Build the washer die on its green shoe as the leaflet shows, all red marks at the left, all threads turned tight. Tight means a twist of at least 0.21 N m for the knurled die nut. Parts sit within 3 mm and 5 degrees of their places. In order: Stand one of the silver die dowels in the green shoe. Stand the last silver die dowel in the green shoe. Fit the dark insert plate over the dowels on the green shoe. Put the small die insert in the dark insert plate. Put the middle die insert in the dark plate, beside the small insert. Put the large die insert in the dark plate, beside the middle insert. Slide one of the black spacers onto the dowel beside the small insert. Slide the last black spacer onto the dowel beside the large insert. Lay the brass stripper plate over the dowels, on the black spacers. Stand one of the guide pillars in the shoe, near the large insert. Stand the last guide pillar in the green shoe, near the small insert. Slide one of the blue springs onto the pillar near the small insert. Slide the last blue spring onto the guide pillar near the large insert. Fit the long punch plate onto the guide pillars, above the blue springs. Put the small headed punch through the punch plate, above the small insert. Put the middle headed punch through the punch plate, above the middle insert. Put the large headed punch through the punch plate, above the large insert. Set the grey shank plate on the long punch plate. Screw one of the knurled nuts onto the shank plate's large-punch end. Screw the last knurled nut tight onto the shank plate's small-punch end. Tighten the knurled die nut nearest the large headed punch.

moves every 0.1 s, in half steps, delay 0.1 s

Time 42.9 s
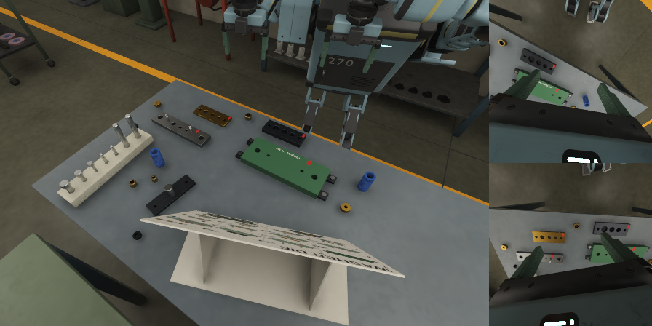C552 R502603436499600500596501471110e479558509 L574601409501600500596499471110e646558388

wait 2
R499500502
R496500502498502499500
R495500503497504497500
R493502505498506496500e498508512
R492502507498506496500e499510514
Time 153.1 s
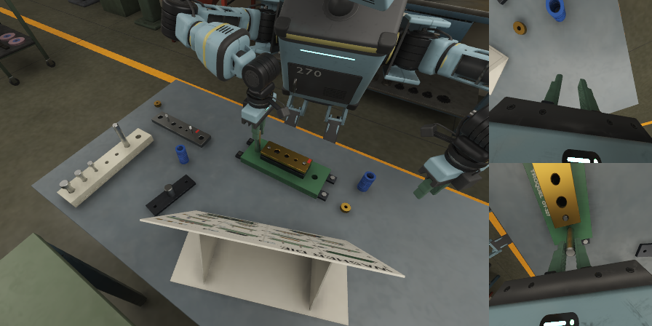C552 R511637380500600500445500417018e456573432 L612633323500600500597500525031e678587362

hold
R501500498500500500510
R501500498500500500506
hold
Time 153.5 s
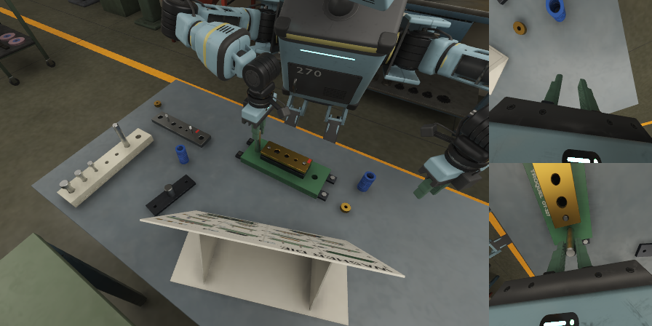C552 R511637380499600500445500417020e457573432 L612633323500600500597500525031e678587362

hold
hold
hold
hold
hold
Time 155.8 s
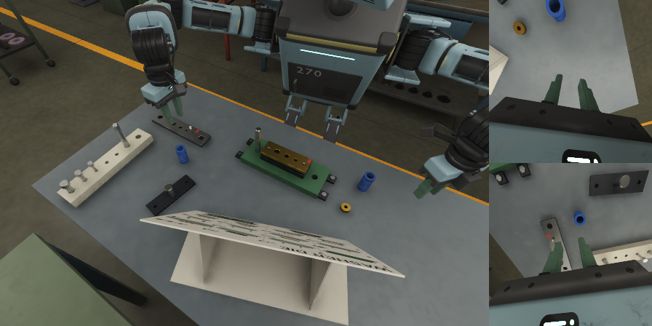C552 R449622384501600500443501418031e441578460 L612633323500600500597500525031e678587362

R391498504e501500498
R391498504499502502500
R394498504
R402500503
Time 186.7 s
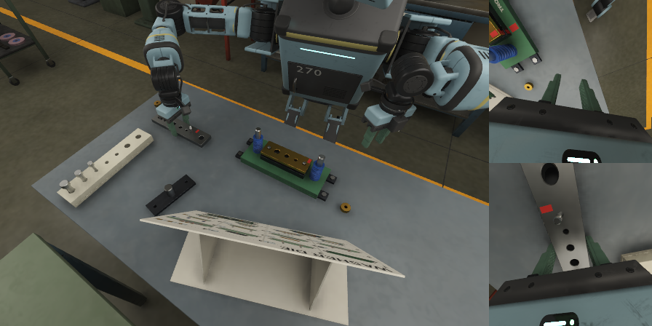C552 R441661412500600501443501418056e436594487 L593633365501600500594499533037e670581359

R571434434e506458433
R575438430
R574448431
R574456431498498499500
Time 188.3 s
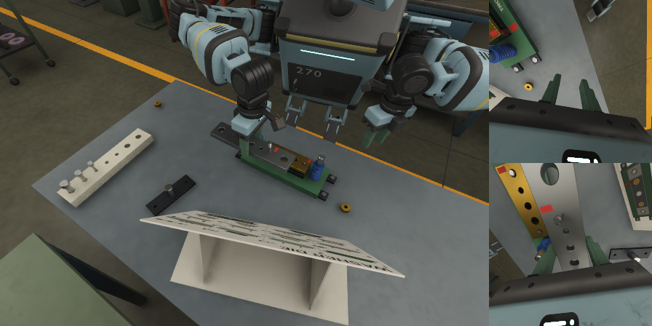C552 R508628360500600500444500417056e466571424 L593633365501600500594499533037e670582359

R590472529e539474483
R578484527e534480486
R555498521e523492488
R534508512e513500490
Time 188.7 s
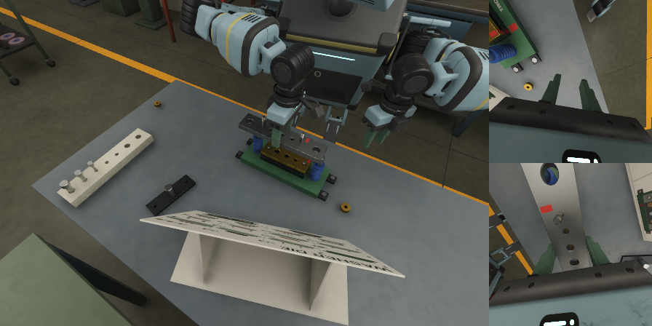C552 R528624364500600500445500417056e474566419 L593633365501600500594499533037e670582359

R513510506e507502495
R503504503e501502498
Re499498502
R500490503
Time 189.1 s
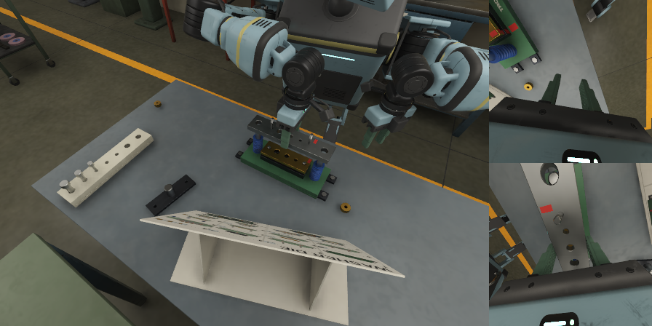C552 R533628366500600500445500417056e476567417 L593633365501600500594499533037e670582359

R499492502
hold
hold
hold
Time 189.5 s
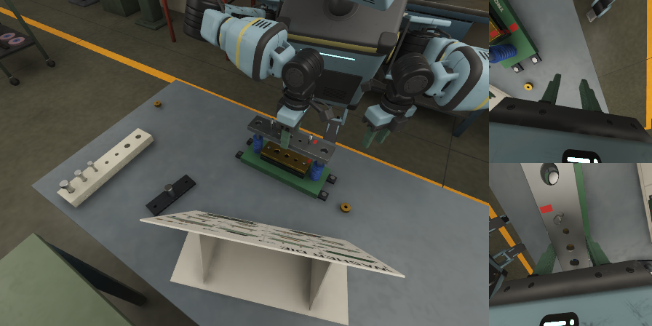C552 R532628366500600500445500417056e476567417 L593633365501600500594499533037e670582359

hold
hold
R502488501
hold
R502488504
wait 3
R500494500
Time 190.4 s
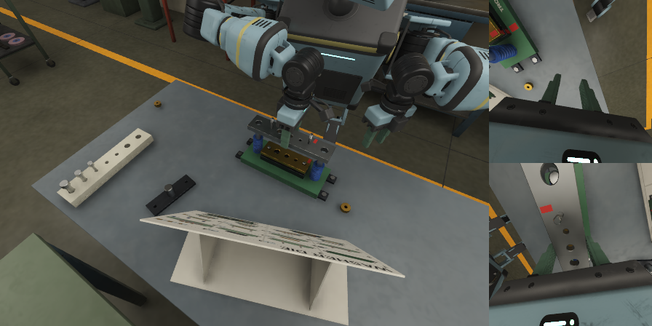C552 R533628366500600500445500417056e476567417 L593633365501600500594499533037e670582359

R500496500
R500498500
R500498500
R502500501
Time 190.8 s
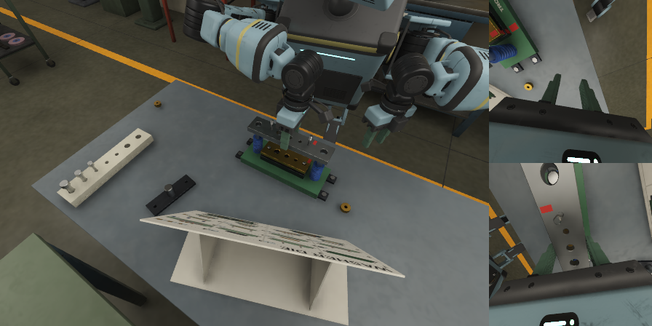C552 R532629366500600500445500417056e476568417 L593633365501600500594499533037e670582359

R502500501
R502504501
R500510500
R500516503
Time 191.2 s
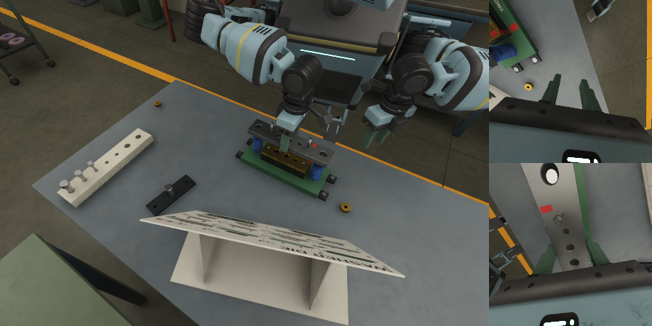C552 R533632366500600500445500417056e476569417 L593633365501600500594499533037e670582359

R500518503e498506499
R500516500e498506499
R502512501e501502498
R502502501
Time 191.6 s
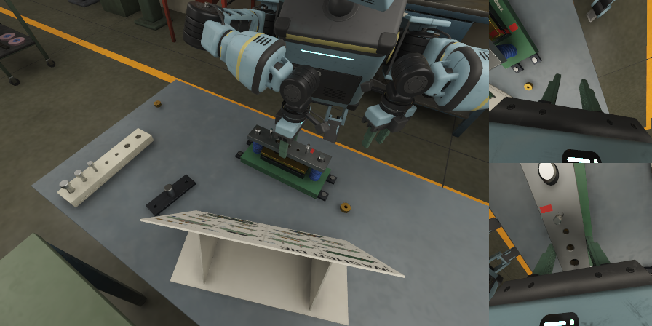C552 R532638366500600500445500417056e475572416 L593633365501600500594499533037e670582359

hold
hold
R500502503500500500510
R500502503500500500505
hold
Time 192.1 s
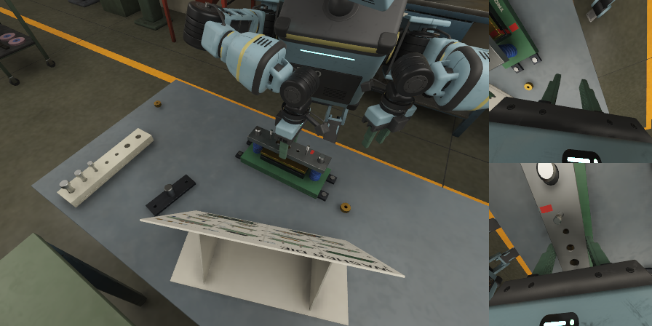C552 R533639366500600500445500417056e476572416 L593633365501600500594499533037e670582359

hold
R500500500 L500494500
R500494500 L500486500
R500482500 L500472500
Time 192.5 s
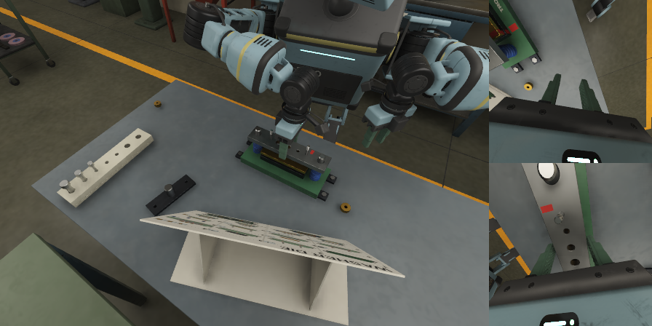C552 R533639366500600500445500417061e476572416 L593633365501600500594499533037e670582359

R500468500 L503460500
R498456499 L503466500
R497448497 L501484498
R498456496
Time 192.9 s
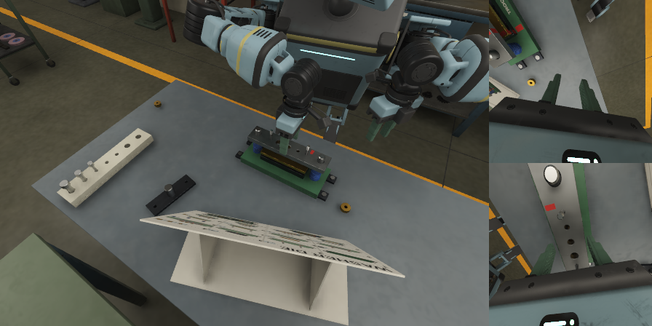C552 R533632366500600500445500417061e476569417 L594626365501600500594499533037e670579360

R498474496 L501504498
hold
R498502499 L500504500
R498506499
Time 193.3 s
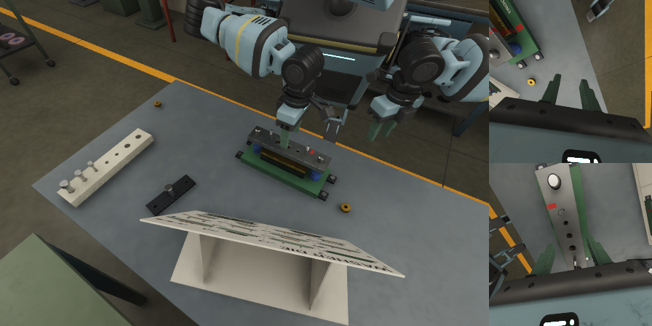C552 R532626365500600500445500417061e476567417 L594626365501600500594499533037e670579360

R500504500500502500500
hold
hold
hold
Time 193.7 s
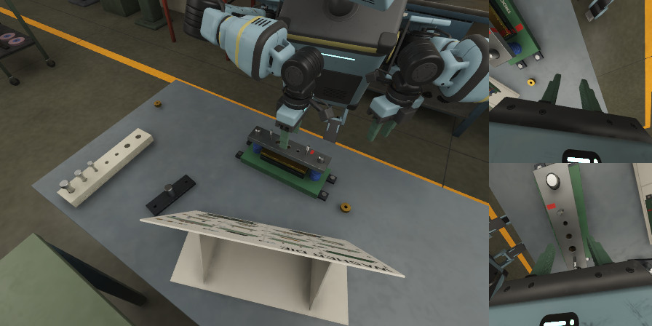C552 R532627365500600500444500417061e476567417 L594626365501600500594499533037e670579360

B501498501
B505494504
B509488508
B513482511
R496502499 B517476514
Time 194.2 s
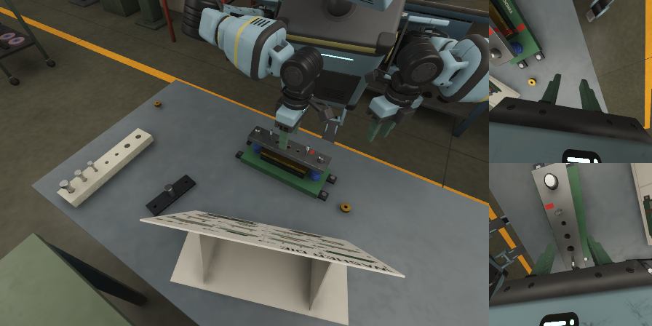C552 R531626364500600499445499416061e474567415 L593626364501600500594499534037e668579360

B521472517
B524469520
B525468521
B525467521
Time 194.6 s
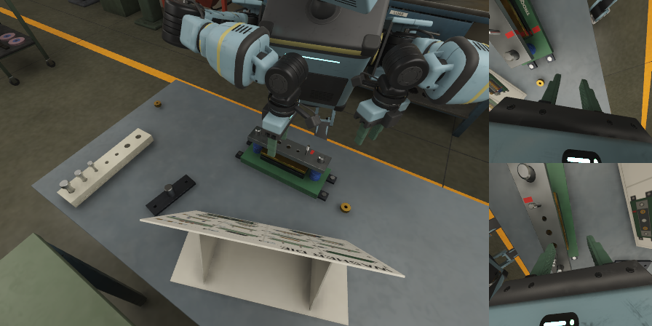C552 R522627357500600500450500414061e463567406 L583626361501600500592499539037e659579361

B525467520
B524468520
L500500500 B521471518
B518476515
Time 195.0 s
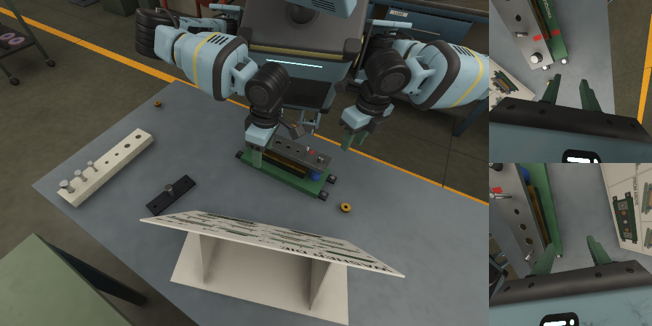C552 R511627349500600500455500411061e449567393 L573626356501600500589499545037e649579361

B515481513
B511486509
B506491505
hold
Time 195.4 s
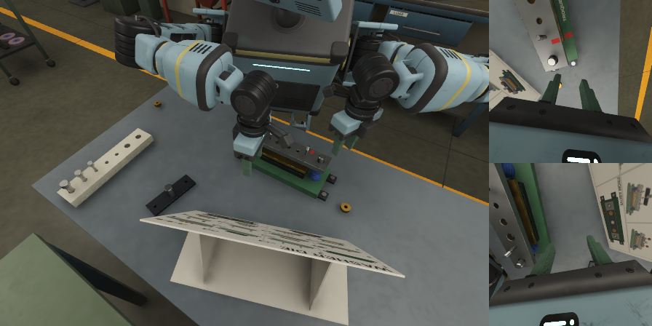C552 R505627343500600500459500409061e442567385 L566626353501600500587499549037e642579361

hold
hold
hold
hold
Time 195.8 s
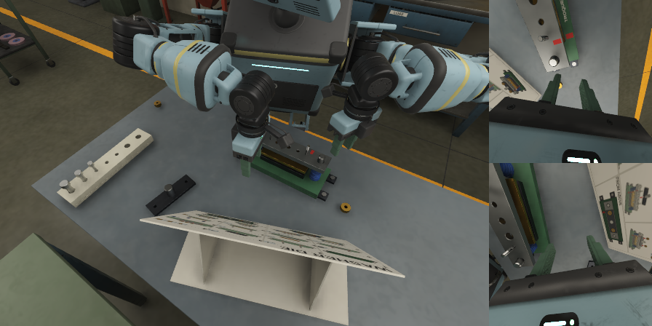C552 R505627343500600500459500409061e441567385 L566626353501600500587499549037e642579361

hold
hold
R486500501500502500500 L512500492
R466500504500506500500 L524500480
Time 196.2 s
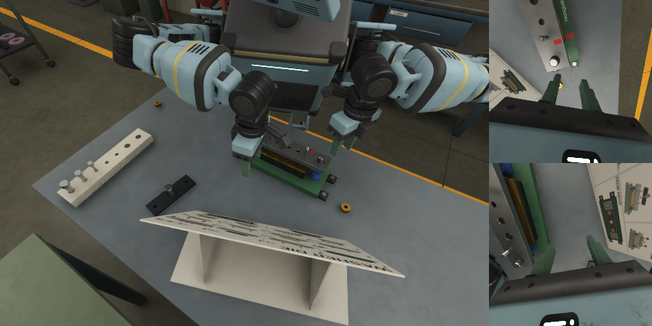C552 R505627343500600500459500409061e441567385 L566626353501600500587499549037e642579361

R441500506500512500500 L542500464
R419500511500516500500 L560500451
R406500514500518500500 L571500441
R399500513500520500500e429502550 L575502440e538514533
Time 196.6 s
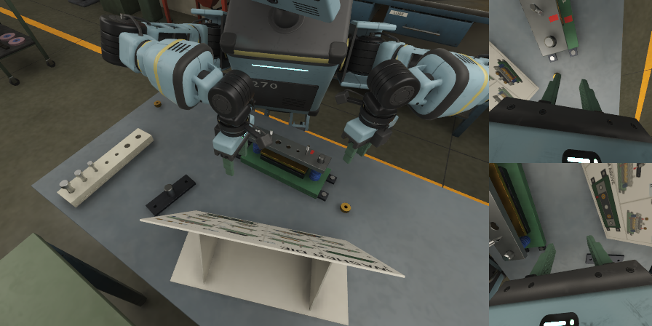C552 R493627344500600499452500412061e431568390 L575626345500600500587499549037e648583365

R397500512502520501500e434502552 L567508446
R397498512502522501495e438506555 L555514454
R400500512500522500500 L534526471
R397500512500520500495 L517530485
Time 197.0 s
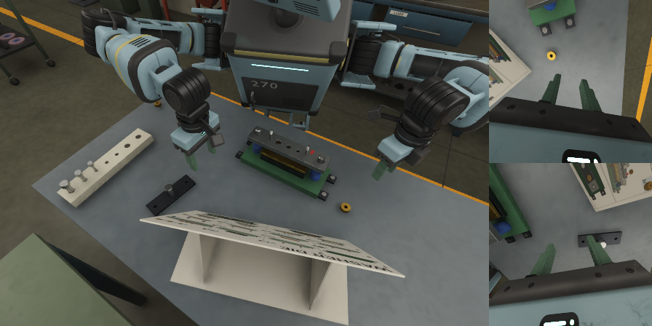C552 R470627348500600500438500421056e416569402 L589628334500600501587499549037e655586370

R397500512502520501500 L507522495
R397500512502522501494 L501512498
R399498513499520502500e462510557 L500506500
R397500512499520502495
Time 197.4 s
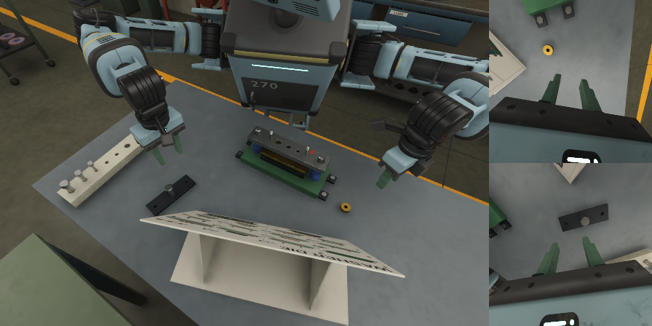C552 R448627351500600500426500432045e404573414 L592633332501600501587499549037e656588371

R397500512500522500500
R397500512502522501495
R397500512502520501500
R400500512500520500497
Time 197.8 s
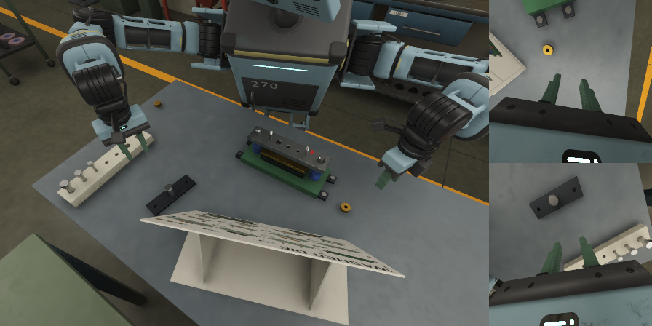C552 R428627354501600500418500443035e397577426 L592633332501600500587499549037e656588371

R397500512499522502500e485510534
R397500512499522502500
R399506511500520500500
R403516512502520501500
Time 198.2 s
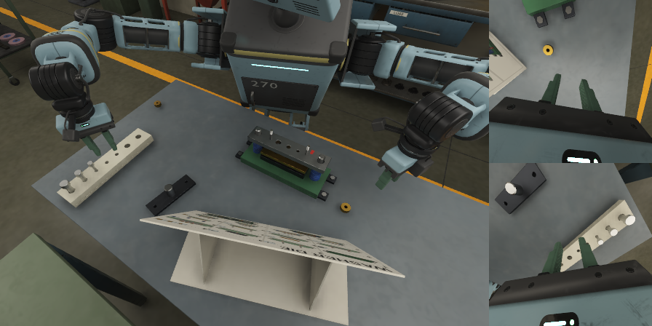C552 R402627357500600499409500459032e394580433 L592633332501600500587499549037e656588371

R417528510500518503500
R437540508499516502500
R463540504500512500500
R483536502500508500500
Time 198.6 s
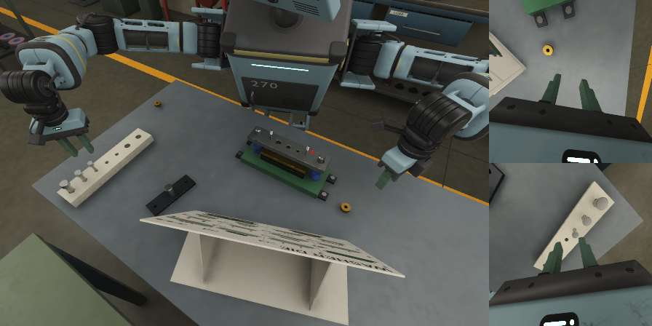C552 R384633360500600500404500472032e392584436 L591633332501600500587499549037e656588371

R494526501
R497514500
R500506500
hold
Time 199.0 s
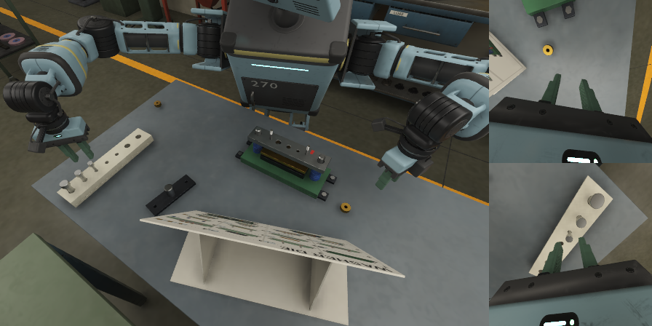C552 R382639360500600500403500476032e392586436 L592633332501600500587499549037e656588371

hold
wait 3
R501502498
hold
hold
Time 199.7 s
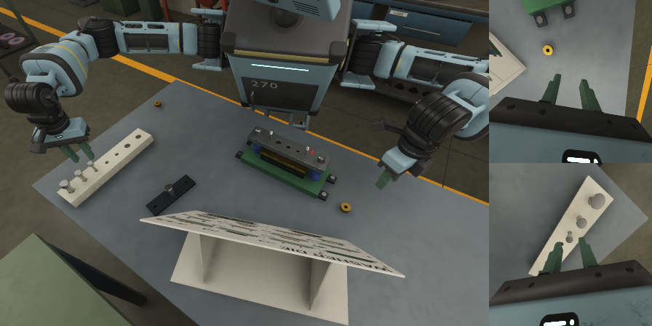C552 R382639360500600500403500476032e392587436 L592633332501600500587499549037e656588371

hold
R502508501
R503518503e500496503
R502526501e500498503
R502526501e499506502
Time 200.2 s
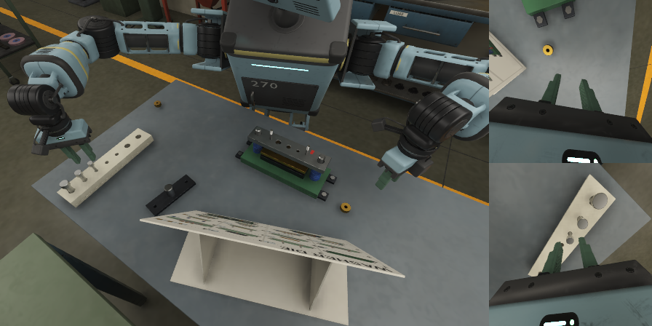C552 R382641361500600500403500476032e392586437 L591633332501600500587499549037e656588371

R502524501
R500520500
R500512500
R500506500
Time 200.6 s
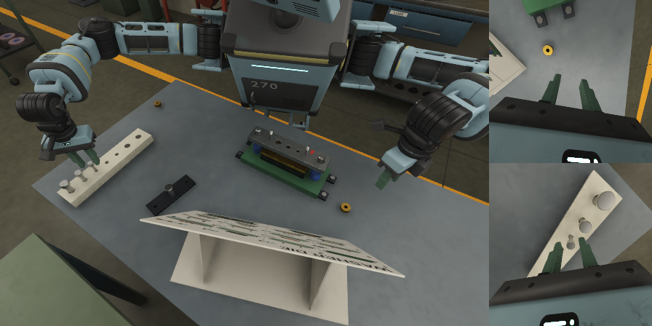C552 R383646361500600500403500476032e392588437 L591633332501600500587499549037e656588371

hold
hold
R500500500500500500468
hold
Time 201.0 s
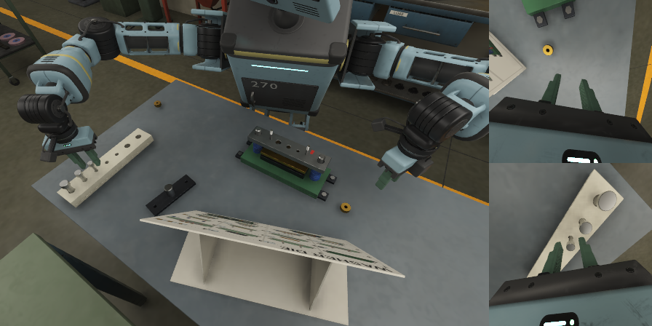C552 R383647361500600500403500476032e392588437 L592633332501600500587499549037e656588371

hold
hold
hold
R500492500
R500480500
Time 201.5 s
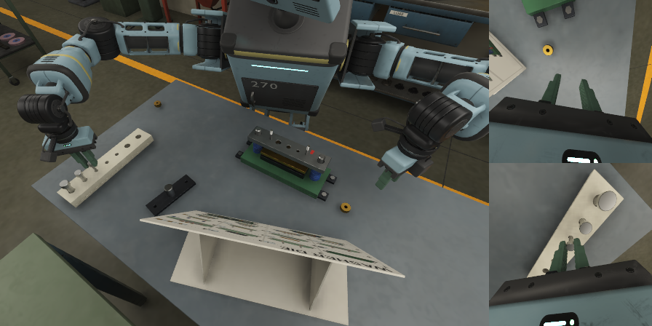C552 R383647361500600500403500476015e392588437 L592633332501600500587499549037e656588371

R501460498
R506440499
R527424501500498500500 L500500500
R550422502500496500500
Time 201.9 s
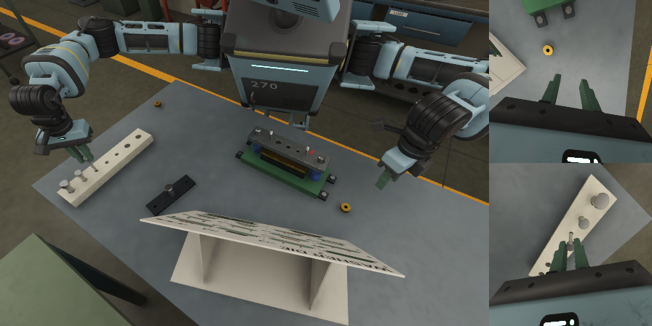C552 R383639361500600500403500476015e392586437 L591633332501600500587499549037e656588371

R576436502502496501500
R594456501500496500500e507474495
R601474502500496500500
R603484503501496498500
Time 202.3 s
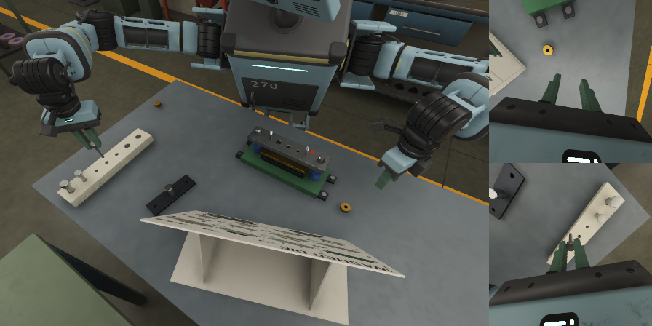C552 R399625361500600499404499473015e393581437 L591633332501600500587499549037e656588371

R606490503501496498500
R607490502500496500500
R604490502500496500500e517472473
R606490503501496498500
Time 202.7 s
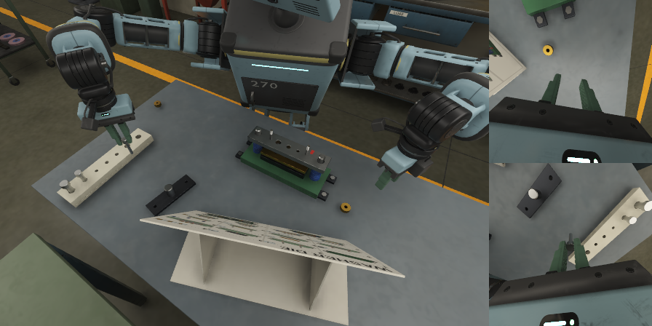C552 R422622361499600499405499470015e395577432 L591633332501600500587499549037e656588371

R606490503501496498500
R607490502498496499500
R606490503498496499500e532484448
R606490503501496498500
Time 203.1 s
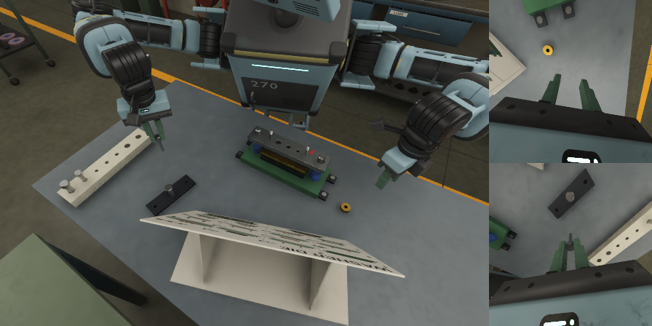C552 R445619361499600499406499467015e401571423 L591633332501600500587499549037e656588371

R604492502501496498500
R605490500500496500500
R604490502500496500500
R606490503500496497500e562470449
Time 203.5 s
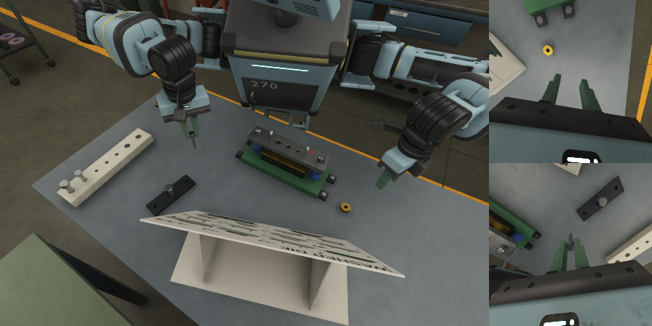C552 R469617361499600499407499464015e410566410 L591633332501600500587499549037e656588371

R606490503500496497500e569466453
R604490502500496500500
R604490502500496500500
R607490502500496500500
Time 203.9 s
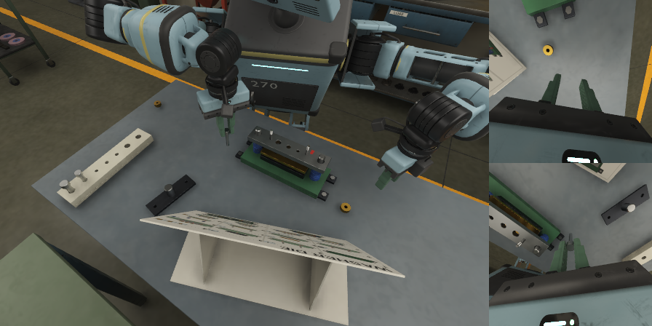C552 R492615361499600500408499461015e426559399 L591633332501600500587499549037e656588371

R604490502498496499500
R606490503498496499500e589482469
R604494502500496500500e590484475
R601498502500496500500e591492476
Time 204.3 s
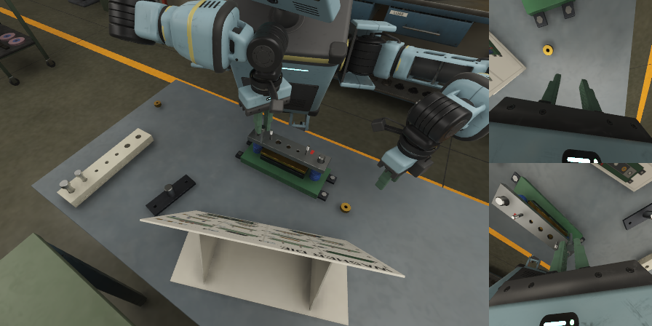C552 R516613361499600499409499459015e445555390 L591633332501600501587499549037e656588371

R593512503501496498500e582502479
R576524502500496497500
R548532501
R524534499
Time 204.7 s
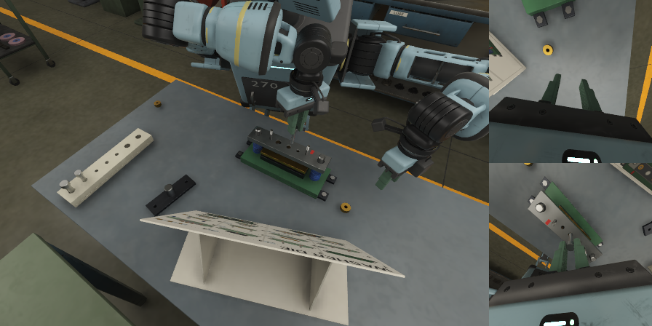C552 R536615361500600500410500456015e463555385 L592633332501600500587499549037e656588371

R508526499
R502514501
R500506500
hold
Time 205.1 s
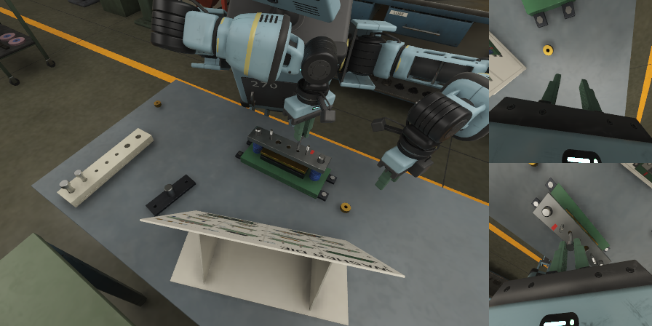C552 R539620361500600499410500455015e466558383 L591633332501600500587499549037e656588371

R500500500
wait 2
R500502500
R500506500
R500508500
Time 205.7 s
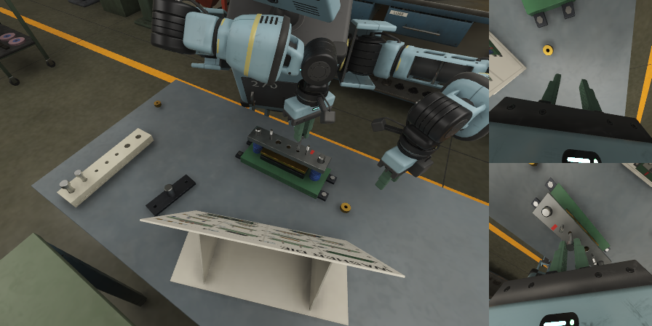C552 R539621361500600499410500456015e466558383 L591633332501600500587499549037e656588371

R500506500
R500508500
R500510500
R500514500
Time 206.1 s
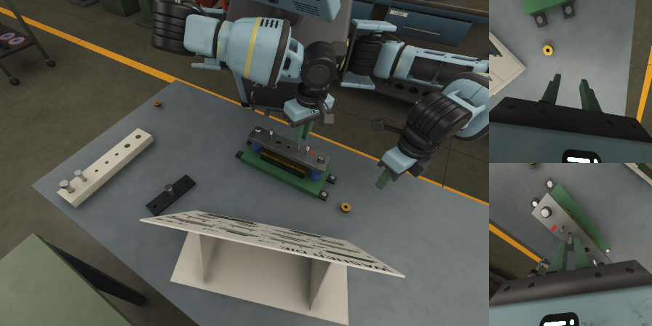C552 R539623361500600499410500455015e466559382 L591633332501600500587499549037e656588371

R497522500
R497526500
R499530502
R499534502500500503500
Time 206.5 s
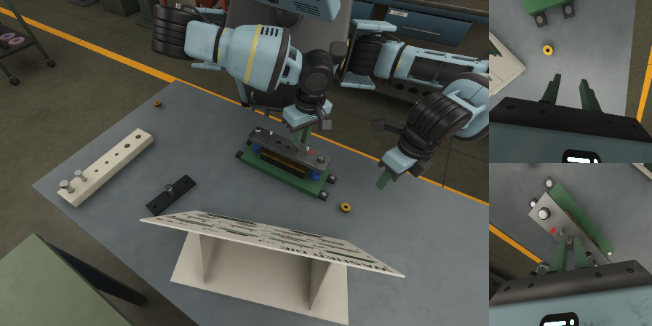C552 R539628361501600499410500455015e466560381 L592633332501600500587499549037e656588371

R497534500
R497528500
R497522500
hold
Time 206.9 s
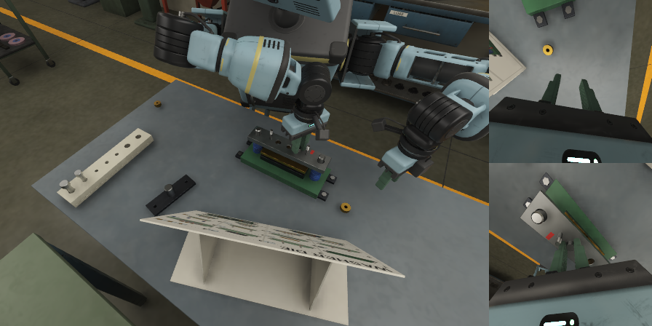C552 R539634361500600499411500455015e467563380 L592633332501600500587499549037e656588371

R499504502
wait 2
R497504500500500500510
R497504500500500500507
hold
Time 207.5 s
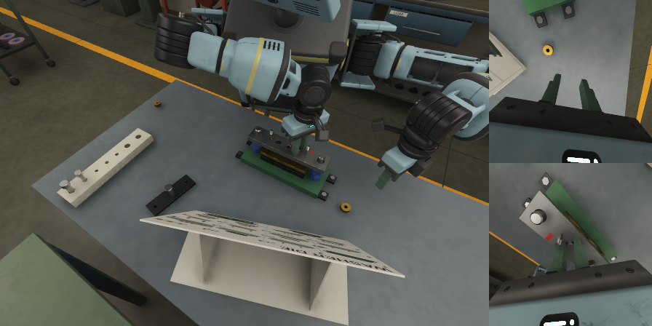C552 R539635361500600499411500455020e467564379 L591633332501600500587499549037e656588371

hold
R500498500
R500490500
R490474500
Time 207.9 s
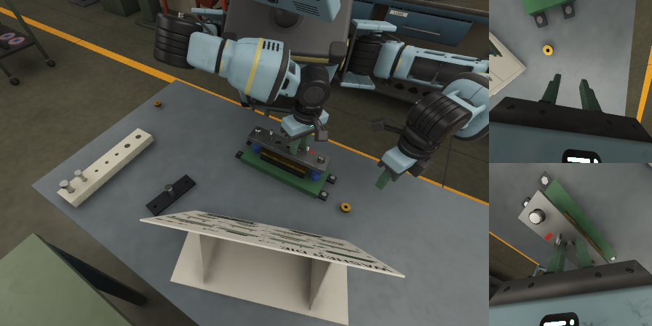C552 R539635361500600499411500455022e466564379 L591633332501600500587499549037e656588371

R468458498
R440458495500502500500
R409472491500504500500
R395492493502504501500e409494527
